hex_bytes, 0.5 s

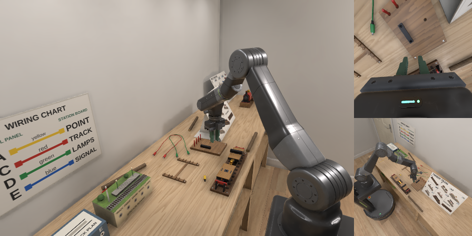R 182 558 1020, 0 100 0, 86 0 51, 27. Base. Camera 651, -2 38 93, 100 6 0

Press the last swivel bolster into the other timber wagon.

A3C77589D8027F036BC0C800800800
